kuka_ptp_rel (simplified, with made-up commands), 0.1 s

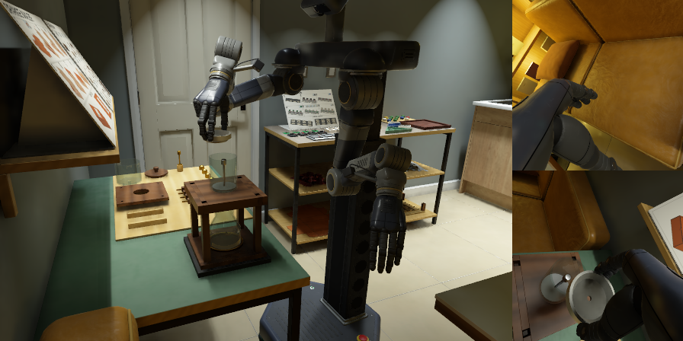R joints -7 81 -52 77 52 -91 26, 498 139 339, -1 0 -100, 73 68 -1, 74, tips 15 5 124, 23 96 127, 6 93 125, -10 43 56, -22 42 51. L joints 84 -6 -8 123 17 -84 -27, 223 482 86, 0 0 -100, -70 -72 0, 96, tips 15 12 123, 21 -106 124, 4 -106 125, -13 -107 122, -28 -104 102. Torso joints 615. Base. Camera 810 1046 547, -41 -86 -32, -90 43 0

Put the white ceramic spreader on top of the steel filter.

R: PTP_REL {A1 -2.77, A2 0.68, A3 -0.32, A4 -3.43, A5 -0.83, A6 1.33, A7 0.01}
R: GRIP(59.9)
